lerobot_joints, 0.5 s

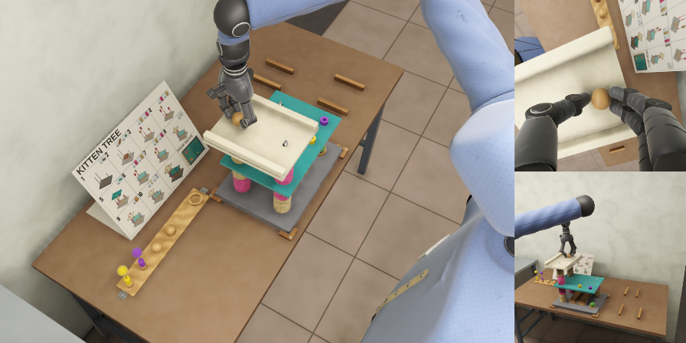R joints 105 37 -107 102 -80 9 169, 777 -201 379, 0 0 -100, 96 -26 0, 31, tips 0 -28 176, 15 25 177, -15 27 178. Torso joints 794. Base. Camera 112 474 1501, 37 -42 -83, -76 -65 -1
{"j1.pos": 104.9, "j2.pos": 36.8, "j3.pos": -107.3, "j4.pos": 101.8, "j5.pos": -79.8, "j6.pos": 9.4, "j7.pos": 169.3, "grip.pos": 21, "thumb_x.pos": 0.0, "thumb_y.pos": -27.7, "thumb_z.pos": 176.0, "index_x.pos": 15.2, "index_y.pos": 24.7, "index_z.pos": 177.0, "middle_x.pos": -15.2, "middle_y.pos": 27.5, "middle_z.pos": 177.9, "t1.pos": 794.1, "forward.pos": 0.0, "left.pos": 0.0, "turn_left.pos": 0.0}

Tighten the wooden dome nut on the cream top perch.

{"j1.pos": 107.0, "j2.pos": 36.6, "j3.pos": -110.4, "j4.pos": 102.3, "j5.pos": -77.3, "j6.pos": 10.6, "j7.pos": 132.6, "grip.pos": 24, "thumb_x.pos": 0.0, "thumb_y.pos": -29.7, "thumb_z.pos": 176.0, "index_x.pos": 15.2, "index_y.pos": 28.6, "index_z.pos": 178.0, "middle_x.pos": -15.2, "middle_y.pos": 29.5, "middle_z.pos": 177.9, "t1.pos": 794.0, "forward.pos": -0.1, "left.pos": 0.0, "turn_left.pos": 0.0}
